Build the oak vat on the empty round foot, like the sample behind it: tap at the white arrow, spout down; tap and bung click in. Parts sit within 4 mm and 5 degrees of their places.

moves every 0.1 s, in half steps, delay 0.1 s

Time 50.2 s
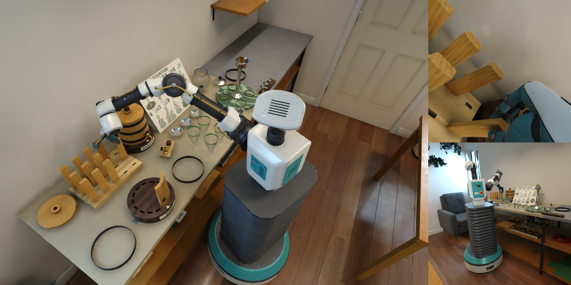C548 R382726452521595522415506552009t515535625i521559626m503559626r490540566l478539560e461648461

R508436498500496500500
R516430491500490500500
R542434475500472500500
R571450460500456500500
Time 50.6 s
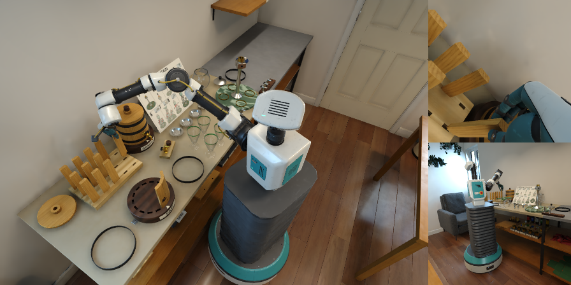C548 R385713450518595524410506544009t515535625i521559626m503559626r490540566l478539560e467642465

R591470448500448500500
R598486443500446500500
R601496440499446498500
R599498441499448498500
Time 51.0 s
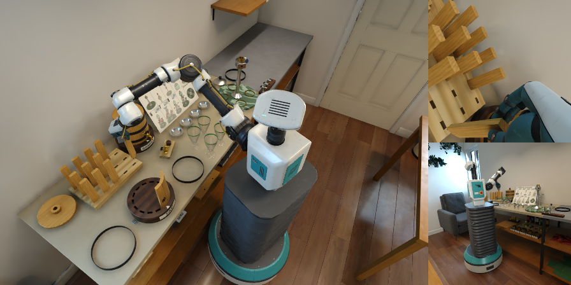C548 R403709439508595529400506507009t515535625i521559626m503559626r490540566l478539560e477638479

R601498440500446500500
R602498442500446500500
R604496443499446498500
R602496444499448498500
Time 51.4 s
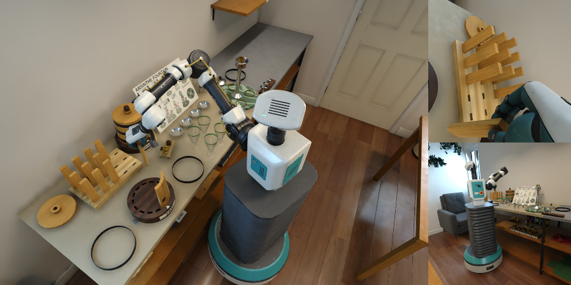C548 R423709428496595530405506470009t515535625i521559626m503559626r490540566l478539560e484640489

R600498443499448498500
R598498443499448498500
R592498445499450498500
R577496450499458498500
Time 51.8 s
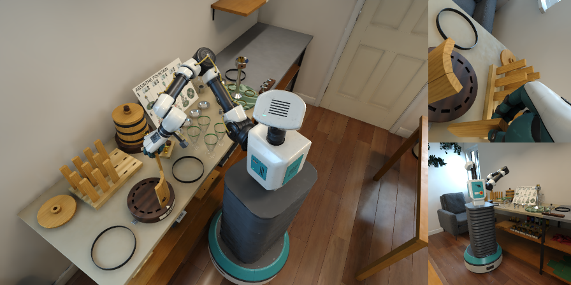C548 R440709418487595528420506441009t515535625i521559626m503559626r490540566l478539560e489639491

R542496454499474498500
R509496460499488498500
R494498473
hold
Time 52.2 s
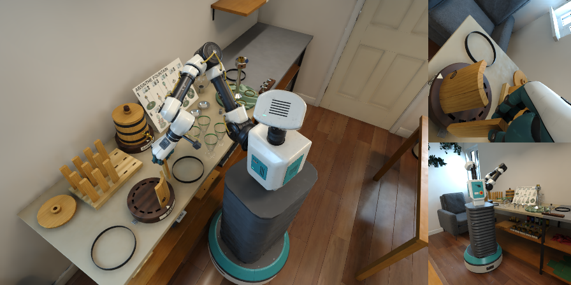C548 R447709410483595526431507428009t515535625i521559626m503559626r490540566l478539560e494629485

R499496498498500501500
hold
R504496499498500501500
R501504496494500502500
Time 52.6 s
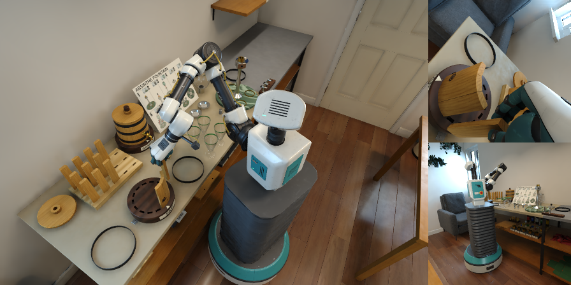C548 R447709409483595525431506428009t515535625i521559626m503559626r490540566l478539560e494628484

R494510493488498502500
R490514488490498503500
R492514486494498502500
R495510485499500502500
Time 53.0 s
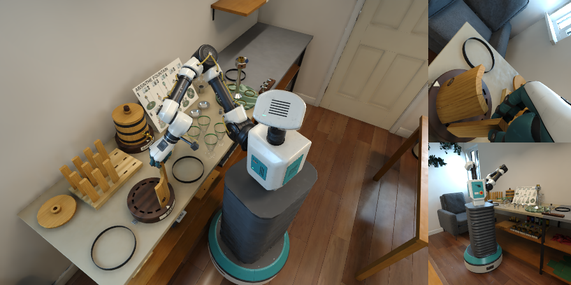C548 R445713407481596519432501427009t515535625i521559626m503559626r490540566l478539560e490632485

R500510487
R502510493
R501510498
R500508500
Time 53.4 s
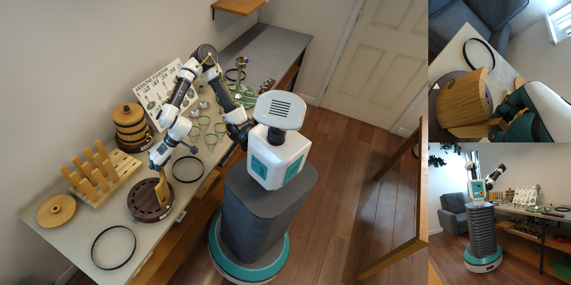C548 R444715406481596519432501427009t515535625i521559626m503559626r490540566l478539560e490629481

R502508499
R504506499
Rt499501499i500499500m501499500
Rt499502499i501499500
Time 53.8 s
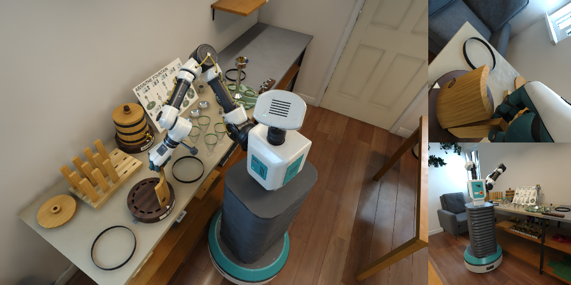C548 R444716406481596518432500427009t515534625i521559625m503559625r490540566l478539560e489629481

Rt499504499i501498500m502498500
Rt500506498i501497499
Rt501508498i500496498m501497498
Rt502510498i499495498m499496498
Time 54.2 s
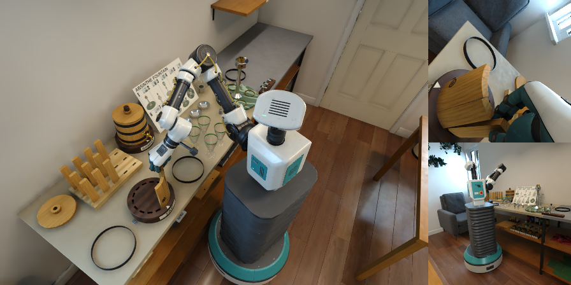C548 R444717406481596518432501427010t514534624i522559626m505559626r490540566l478539560e489630481

hold
R504488499
R507474502502500499500
R511464507503500497500
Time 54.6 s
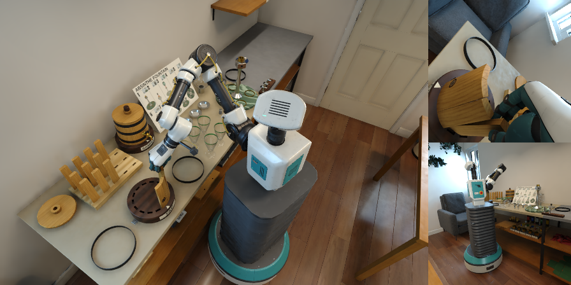C548 R444715406481596519432501427010t514534625i521559626m504559626r490540566l478539560e490630482

R518464511507500496500
R518474511507500496500
R512486505
hold
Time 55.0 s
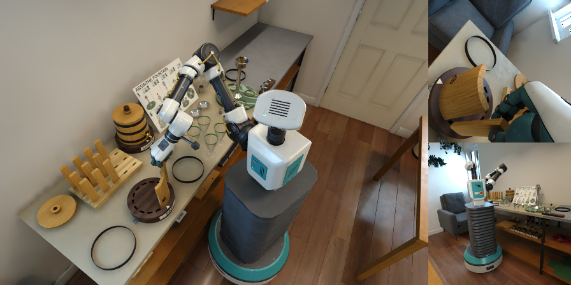C548 R447710409483596523432505427010t514534625i521559626m504559626r490540566l478539560e492630485

hold
hold
R499504498501498498500
R495512497501498496500
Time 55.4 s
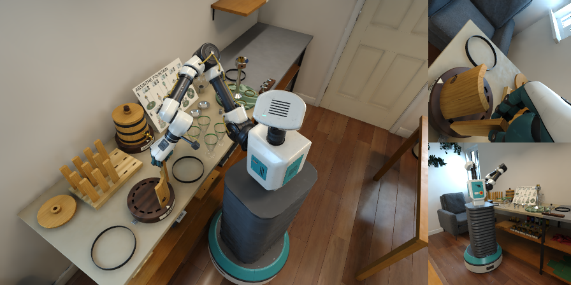C548 R447711408484596523432506427010t514534625i521559626m504559626r490540566l478539560e492631485

R491516492499498498500
R492514486496500501500
R495510485
R498510488
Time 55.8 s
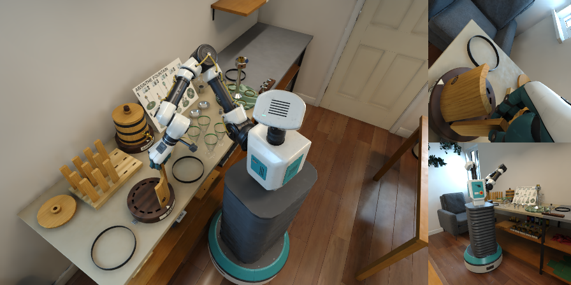C548 R445714407485596521433506426010t514534625i521559626m504559626r490540566l478539560e489630482

R500510494
R501510498
R504510499t500502499i500498499m500498499
R504508499i499497499
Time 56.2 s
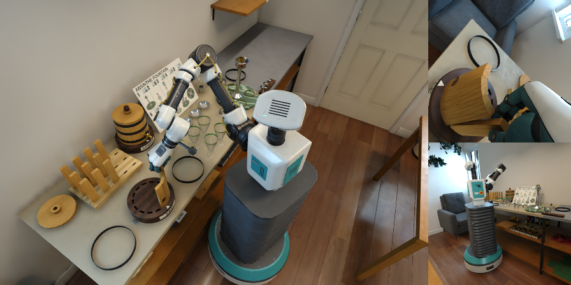C548 R444717406485597521433506426010t514534625i521560626m504559626r490540566l478539560e488629480

R504504499t501504498i499495499m500497499
Rt502507497i499494499
Rt502509497i500494499m500496498
Rt502511497
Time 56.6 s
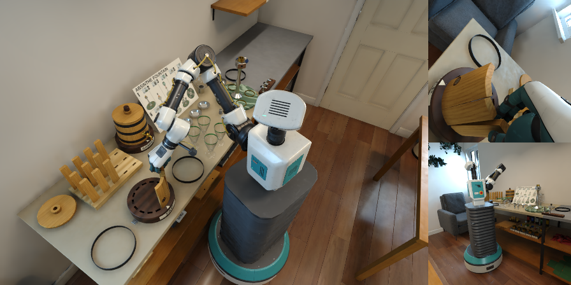C548 R444718406485597521432506426010t515533624i520558626m504558625r490540566l478539560e488629479

hold
R499502496502500501500
R498510494506500498500
R498514492
R498512492505500496500
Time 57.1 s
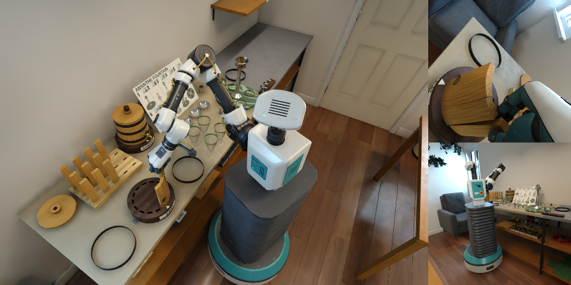C548 R444719406485596523433507427010t515534624i521559626m504558625r490540566l478539560e488627476

hold
R501500498
hold
hold
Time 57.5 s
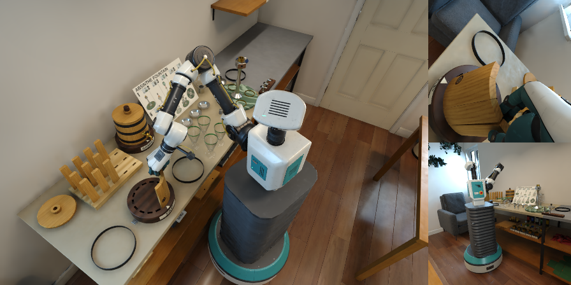C548 R443721405487596525433510427010t515534624i521559626m504558625r490540566l478539560e486626472

Rt500501500i500500499m500500501
R502494499i500500499m500500501
R502480499t500499500i500501500m500501500
R501462502500502500500t500498500i499503501m500503499
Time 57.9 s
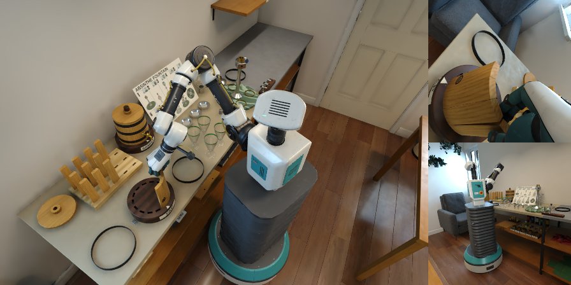C548 R443720405487596525433510427012t515532625i521560626m504559626r490540566l478539560e487626473

R495446512500508500500t500495499i499505500m499505499
R483444526500518500500t500490500i501512500m500511500
R464464548500534500500i502509499m502509500
R451492567502546501500t500495500i503506499
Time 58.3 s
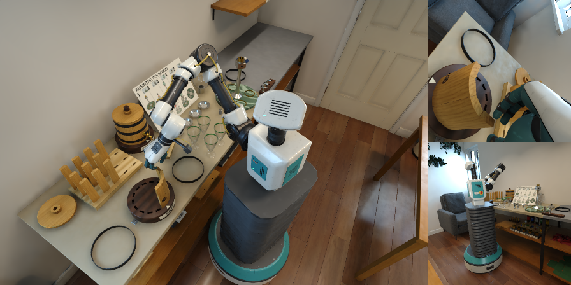C548 R439711410490596526424510436031t515524624i521570626m504569625r490540566l478539560e489630481

R445508573502550501500m502502500
R449510568502548501500
R460508554502538501500
R472504540502528501500
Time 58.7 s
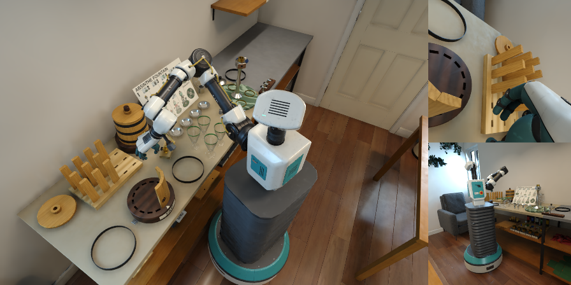C548 R429713424499596529408510463034t515523624i523572625m506571625r490540566l478539560e484640488

R487500521502516501500
R498498507
hold
hold
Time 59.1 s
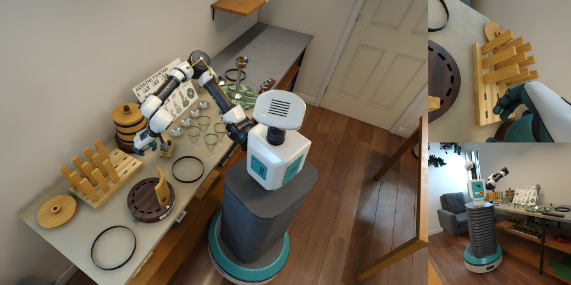C548 R427714427501596530405510470034t515523624i523572625m506571625r490540566l478539560e483641489

hold
R502496499 B502500504
B508502516
B516504534
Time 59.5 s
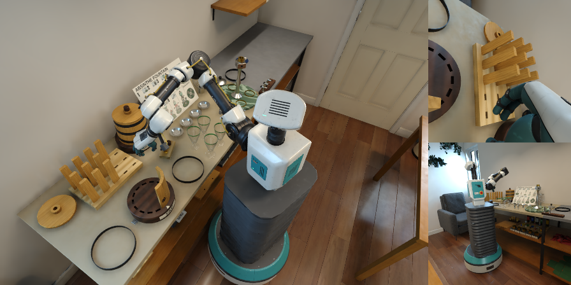C548 R427713426500596530405510469034t515523624i523572625m506571625r490540566l478539560e483641488

B524506550
B530507562
B534508568
B534508569
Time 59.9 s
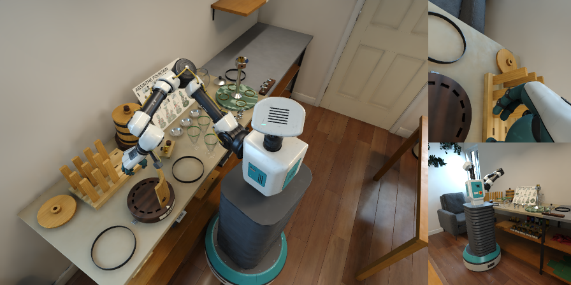C548 R420714396496595529411510455034t515523624i523572625m506571625r490540566l478539560e468641469

B531508564
B526507556
B519505541
B511502523
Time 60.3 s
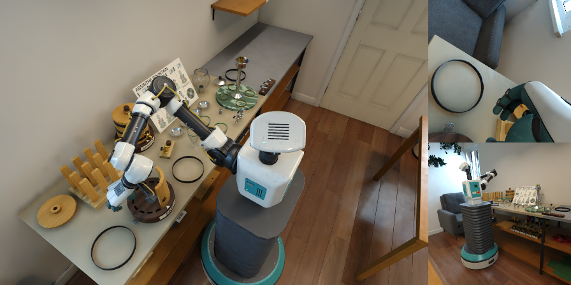C548 R418714357490595529421510440034t515523624i523572625m506571625r490540566l478539560e450641435

hold
hold
hold
hold
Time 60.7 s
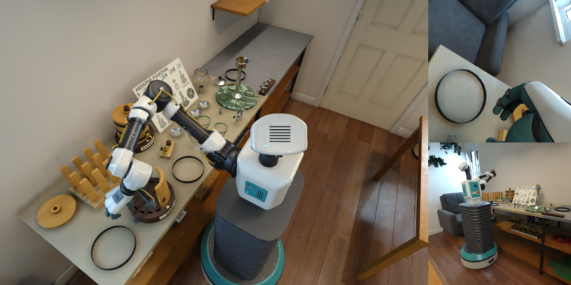C548 R418713355490596528422510438034t515523624i523572625m506571625r490540566l478539560e448642433

hold
R482498510500512500500
R458498527500528500500
R434498545501542502500
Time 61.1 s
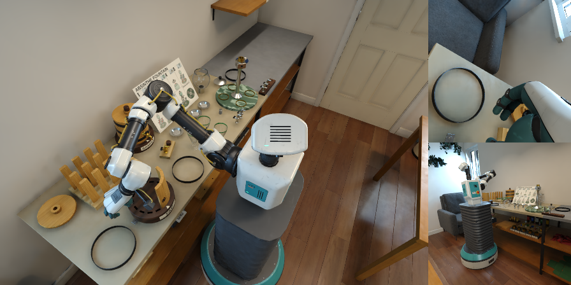C548 R414714357493596529417510446034t515523624i523572625m506571625r490540566l478539560e447644434

R420496553501552502500
R409496559501560504500
R408498561503560503500
R408498561503560503500
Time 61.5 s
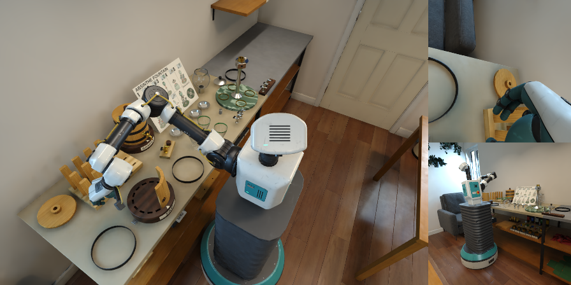C548 R396714369503595530402509482034t515523624i523572625m506571625r490540566l478539560e443650434

R406496562501562504500
R406496564501562504500
R406496564501560504500
R414498560503556503500
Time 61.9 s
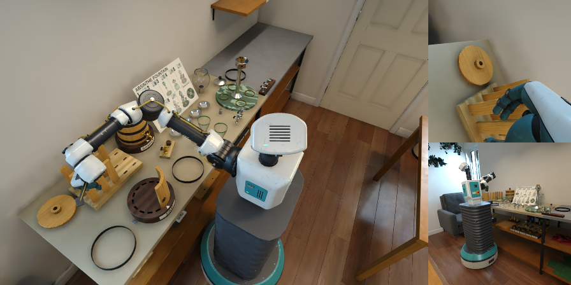C548 R377714382515595526403508525034t515523624i523572625m506571625r490540566l478539560e440650426

R422500553503550503500
R445512538501536502500
R468520524501522502500
R487514512501510502500
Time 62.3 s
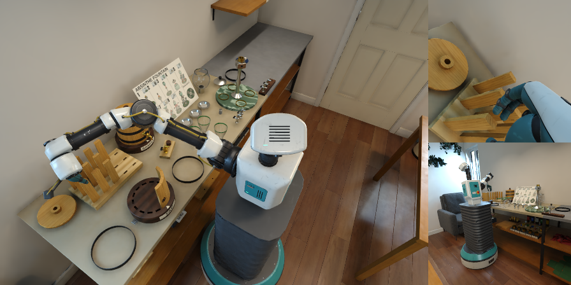C548 R365717389521595522413507549034t515523624i523572625m506571625r490540566l478539560e437651417

hold
hold
hold
hold
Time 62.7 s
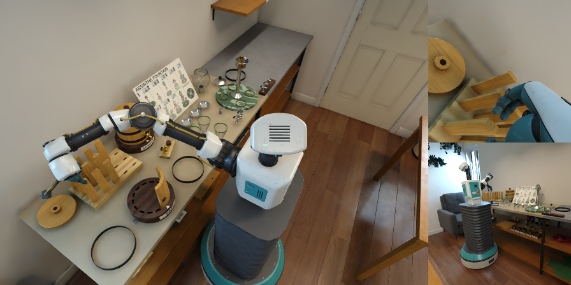C548 R363718390521595522414507551034t515523624i523572625m506571625r490540566l478539560e436652416

hold
R504514505500502500500
R504530507
R504538507
R503530503498500501500
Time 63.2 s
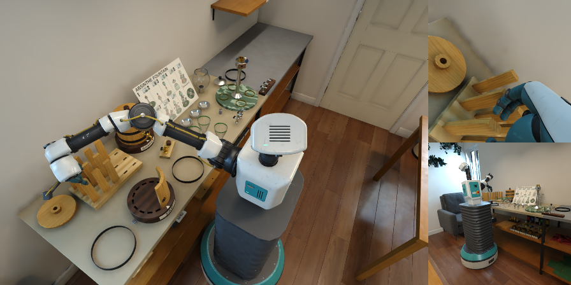C548 R363722391521595522415507552034t515523624i523572625m506571625r490540566l478539560e435654416

R502516501
R504502501
R504496501
hold
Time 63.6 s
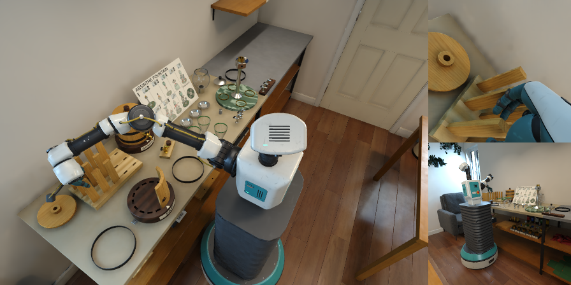C548 R363726391521595522415507552034t515523624i523572625m506571625r490540566l478539560e435655416

hold
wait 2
R503494503
hold
hold
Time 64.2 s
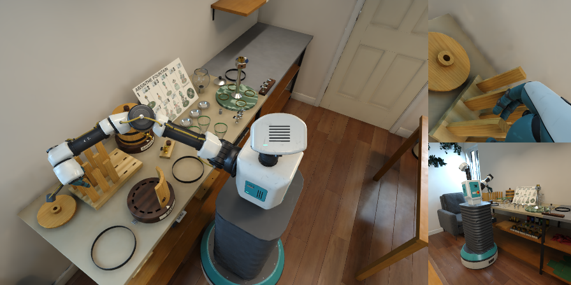C548 R363726391521595522415507552034t515523624i523572625m506571625r490540566l478539560e435655417

R504496501
hold
Rt502513500i498490501m498487500
hold
Ri498488500
hold
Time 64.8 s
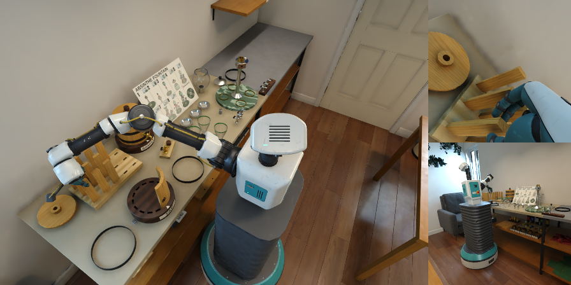C548 R363726391521595522415507552016t516532624i522565626m504561626r490540566l478539560e435655417

Rt500503500m500497499
Rt500505500i500497499m500497499
Rt499507499i500496498m500496498
Rt499509498i500495498
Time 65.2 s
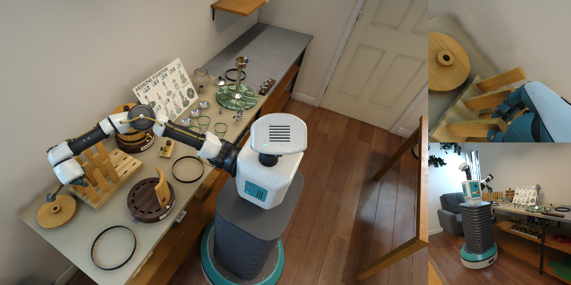C548 R363726391521595521415507552010t516534625i521559626m504559626r490540566l478539560e435655417

Rt499510497i499494498m500496498
Rt500511496i499494498m500495498
hold
hold
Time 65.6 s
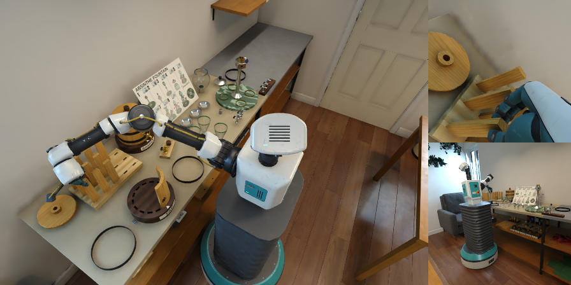C548 R363726391521595521415507552009t515534625i521559625m504559625r490540566l478539560e435655417

hold
R504476501
R504456501
R506436500
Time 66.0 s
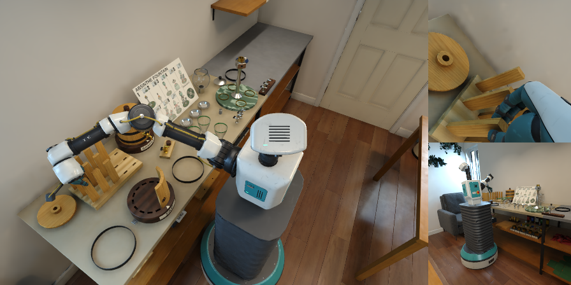C548 R363722391521595521415507552009t515534625i521559625m503558625r490540566l478539560e436654417

R516430497500504500500
R547434488500510500500
R581450478500514500500
R605472473502516499500
